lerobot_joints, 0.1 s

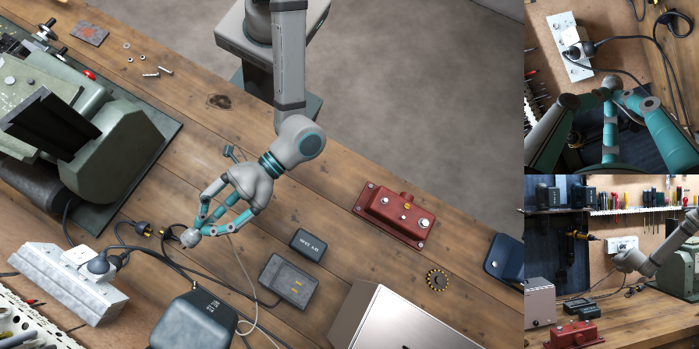R joints 53 -1 41 97 -104 55 0, 253 -651 215, -31 -91 -28, 72 -3 -69, 2, tips 0 -12 180, 5 8 180, -10 4 180. Camera 394 -645 867, -14 23 -96, 85 53 0
{"j1.pos": 52.9, "j2.pos": -1.3, "j3.pos": 41.2, "j4.pos": 96.9, "j5.pos": -104.3, "j6.pos": 55.1, "j7.pos": 0.0, "grip.pos": 1, "thumb_x.pos": 0.0, "thumb_y.pos": -11.9, "thumb_z.pos": 180.4, "index_x.pos": 5.3, "index_y.pos": 7.6, "index_z.pos": 180.0, "middle_x.pos": -9.8, "middle_y.pos": 3.7, "middle_z.pos": 179.6}

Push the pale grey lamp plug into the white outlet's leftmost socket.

{"j1.pos": 55.2, "j2.pos": -2.6, "j3.pos": 41.0, "j4.pos": 98.8, "j5.pos": -111.8, "j6.pos": 54.6, "j7.pos": 12.0, "grip.pos": 0, "thumb_x.pos": 0.0, "thumb_y.pos": 4.0, "thumb_z.pos": 170.4, "index_x.pos": -2.7, "index_y.pos": 1.3, "index_z.pos": 175.1, "middle_x.pos": 4.0, "middle_y.pos": -5.9, "middle_z.pos": 169.8}
